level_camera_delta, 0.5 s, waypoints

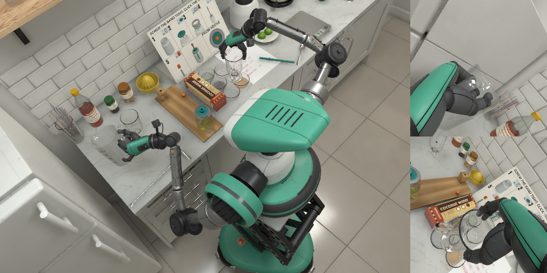R -2 1053 1025, -1 100 0, -97 -1 25, 73, tips 15 4 124, 23 93 126, 6 92 125, -10 43 56, -22 42 50. L -474 1064 660, -78 15 60, 61 5 79, 0, tips 30 -38 122, 21 -32 77, 6 -35 79, -9 -31 73, -66 -97 90. Base. Camera 2229, -11 85 51, 99 12 0

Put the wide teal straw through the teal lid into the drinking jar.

R500499500500500500485t502537494i498482501m500483497r500500500l501500500 L470560482501451503500t500490497i501505495m500500500r500501500l500501500 B500500500
